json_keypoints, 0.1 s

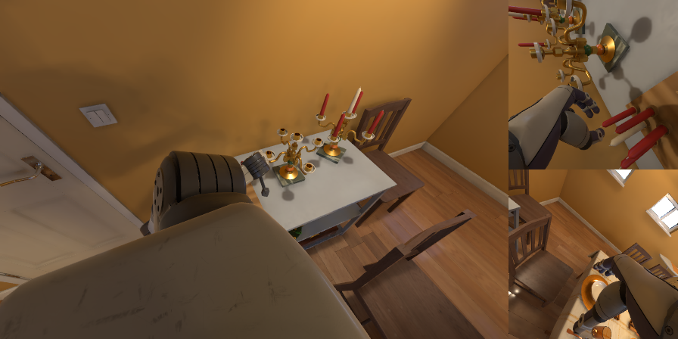R 487 -364 1316, 1 1 -100, 100 3 2, 96, tips 15 -12 123, 21 106 124, 4 106 125, -13 107 122, -28 104 102. L 280 563 991, -31 65 -70, -95 -24 20, 27, tips 15 -25 124, 24 -68 125, 6 -68 126, -10 -40 66, -21 -39 60. Base. Head 66 50. Camera 81 70 1601, 26 59 -77, 92 -40 0
{"right": {"points": [484.8, -365.4, 1435.5, 428.6, -365.9, 1314.6, 544.6, -361.9, 1316.4], "thumb": [15.0, -12.0, 123.1], "index": [21.1, 105.6, 124.2], "middle": [4.0, 106.3, 125.3], "ring": [-12.5, 106.7, 121.6], "little": [-28.1, 104.4, 102.2]}, "left": {"points": [317.1, 485.1, 1075.0, 257.1, 556.8, 996.2, 302.0, 568.3, 986.6], "thumb": [15.1, -25.4, 124.5], "index": [23.8, -67.8, 125.4], "middle": [6.0, -67.7, 125.6], "ring": [-9.8, -40.5, 66.4], "little": [-21.5, -38.8, 60.0]}, "base": [0.0, 0.0, 0.000], "head": [1.159, 0.873]}

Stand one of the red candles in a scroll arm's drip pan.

{"right": {"points": [485.0, -365.4, 1435.4, 428.8, -365.8, 1314.6, 544.7, -361.8, 1316.3]}, "left": {"points": [322.4, 499.1, 1056.4, 252.0, 570.9, 986.7, 295.0, 589.7, 978.8], "thumb": [15.2, -25.2, 124.5], "index": [23.8, -68.0, 125.5], "middle": [6.0, -67.9, 125.6], "ring": [-9.8, -40.5, 66.7], "little": [-21.3, -38.9, 60.3]}, "head": [1.157, 0.872]}
